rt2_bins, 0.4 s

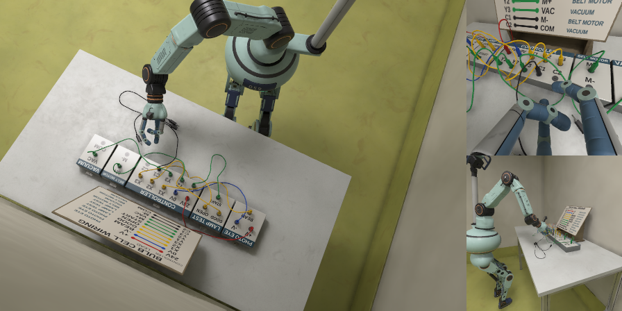R 411 -397 120, 83 8 -55, -25 -83 -50, 33, tips 0 28 102, 20 11 147, -19 11 147. Base. Camera 889 -211 1531, -31 8 -95, -9 99 11

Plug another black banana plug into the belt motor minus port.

0 122 119 124 84 131 168 196 128 128 128 128 128 128 128 128 128 128 128 128
